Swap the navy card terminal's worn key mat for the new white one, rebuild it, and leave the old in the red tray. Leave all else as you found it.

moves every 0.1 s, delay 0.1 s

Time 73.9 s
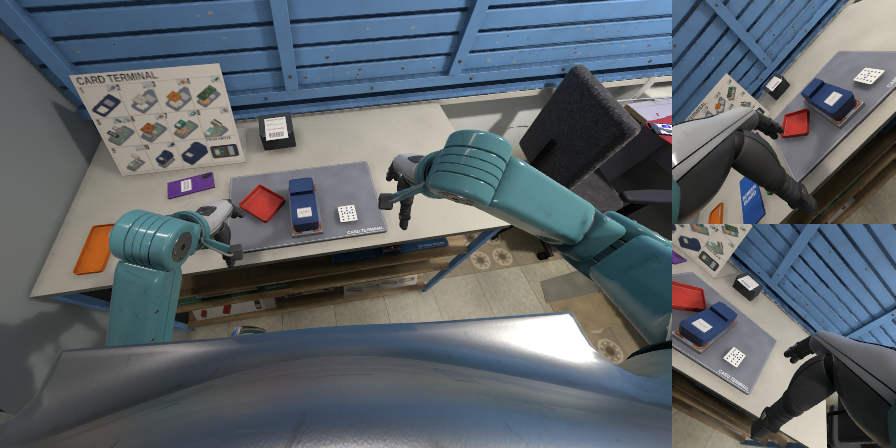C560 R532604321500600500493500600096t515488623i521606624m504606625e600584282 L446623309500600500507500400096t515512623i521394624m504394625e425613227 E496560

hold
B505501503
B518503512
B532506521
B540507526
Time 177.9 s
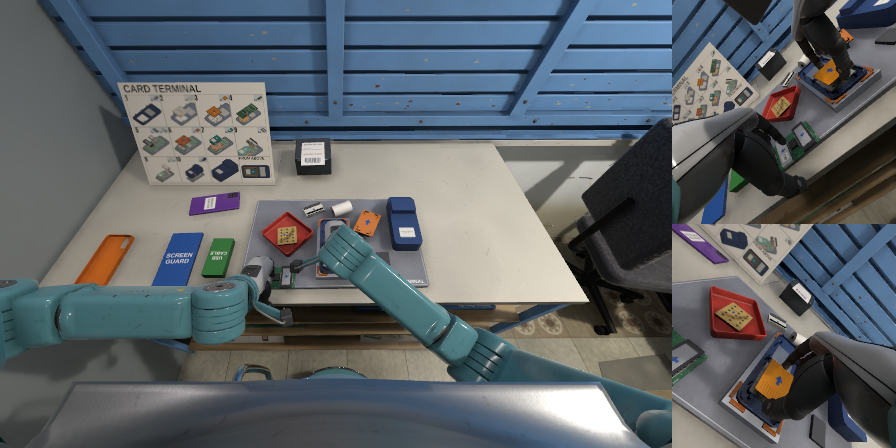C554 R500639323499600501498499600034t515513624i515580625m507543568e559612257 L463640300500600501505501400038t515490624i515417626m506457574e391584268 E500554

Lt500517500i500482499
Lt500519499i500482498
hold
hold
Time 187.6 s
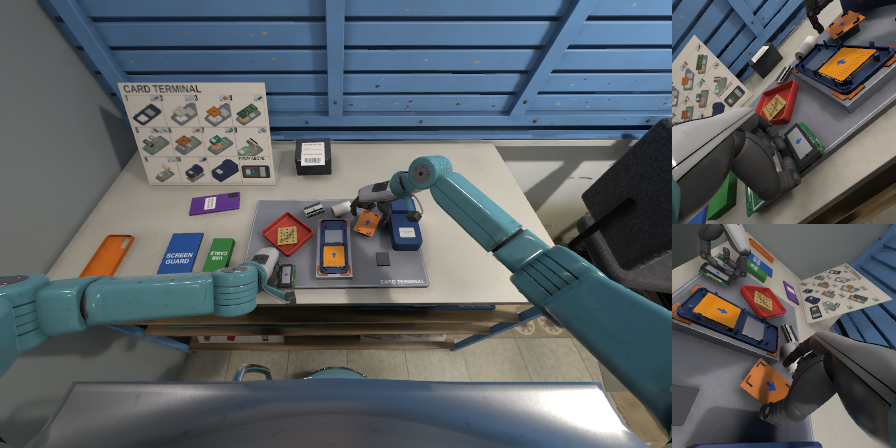C554 R524640351499600500409499541044t515506624i515587625m507543574e583591282 L463649311500600501502501400006t518469607i518440608m507457570e393584270 E500554

L509475503500510500500e496486510
L512478505500515500500m500500497
L514485506500518500500
L515491506500518500500m500500497
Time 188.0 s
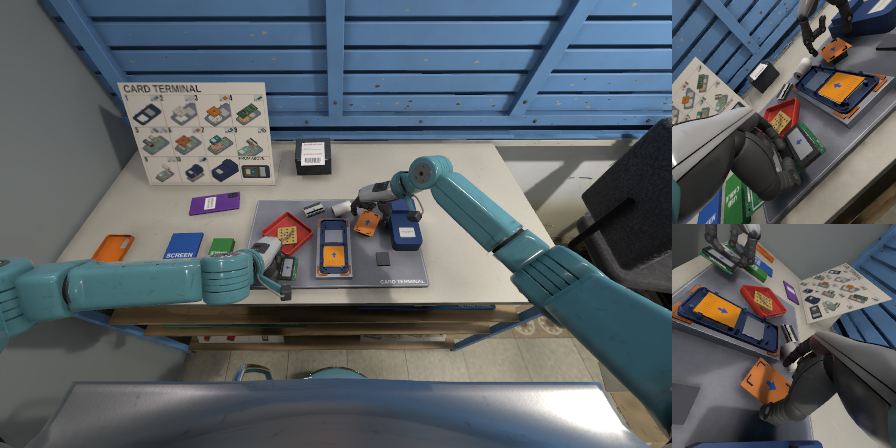C554 R524640351499600500409499541044t515506624i515587625m507543574e584591282 L466639312500600501489501401006t518469607i518440608m507457567e392579273 E500554

L515495506500518500500
L516498506500519499500
L516499506500519499500m500499499
L515499507500518500500
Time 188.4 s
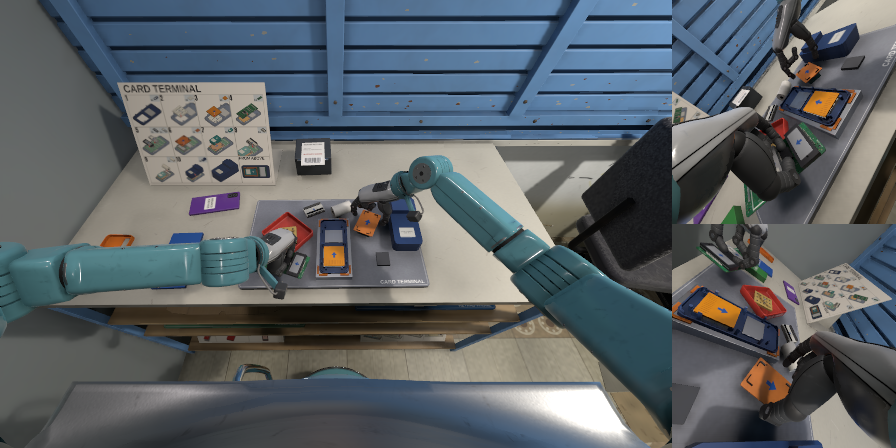C554 R524640351499600500409499541044t515506624i515587625m506543574e584591282 L472637315500600501462501407006t518469607i518440608m507457564e392576276 E500554

L515499507500518500500
L515499506500519499500e506488513
L515499506500519500500
L515499506500518500500
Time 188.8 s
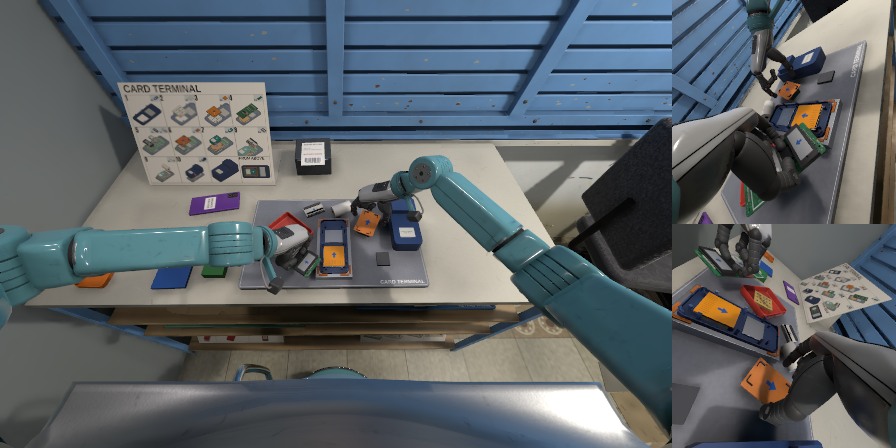C554 R524640351499600501409499541044t515506624i515587625m507543574e584591282 L479636318501600501439502421006t518469607i518440608m507456563e394572281 E500554

L516500506499518500500
L515499506500518500500
L515499506500519500500
L515499506500519499500
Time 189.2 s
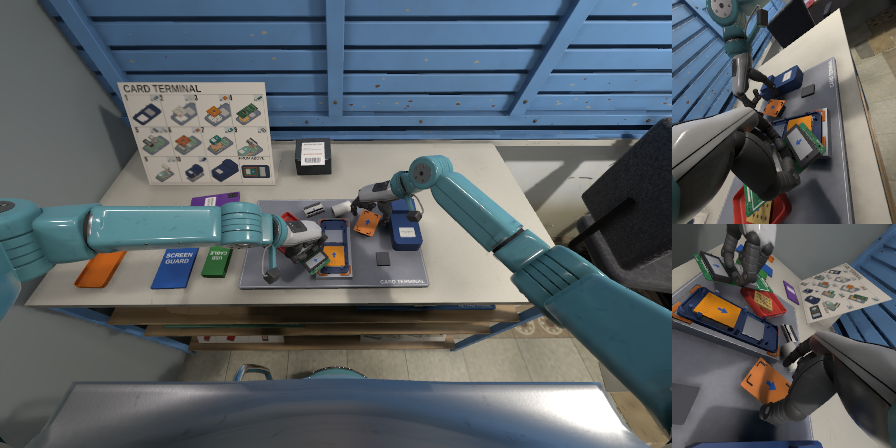C554 R524640351499600501409499541044t515506624i515587625m507543574e584591282 L485636320501600501420501440006t518469607i518440608m507456563e398567287 E500554

L515499506500518499500
L515499506500518500500
L515500506500518500500
L515500507500518500500
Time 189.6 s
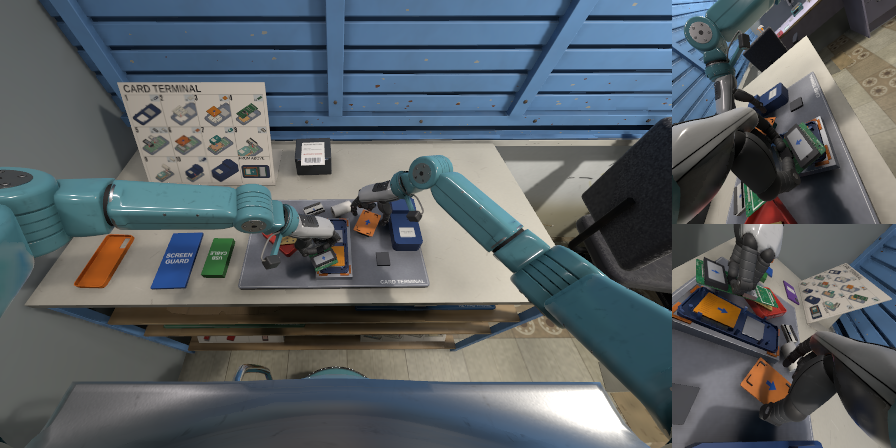C554 R524640351499600501409499541044t515506624i515587625m506543574e584591282 L492636323501600500407501464006t518469607i518440608m507456563e405561294 E500554

L515501507500519500500e523495512
L515503506500518500500e521503508
L511506504500513500500e516509504
L506508501500508500500e510510501
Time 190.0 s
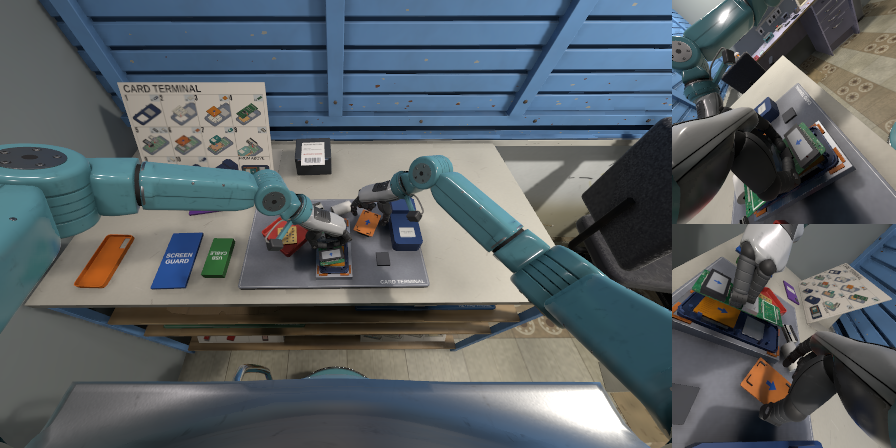C554 R524640351499600501409499541044t515506624i515587625m507543574e584591282 L498637326501600500400501490006t518469607i518440608m507456563e414559299 E500554

L503506500
L502503500500501499500
hold
hold
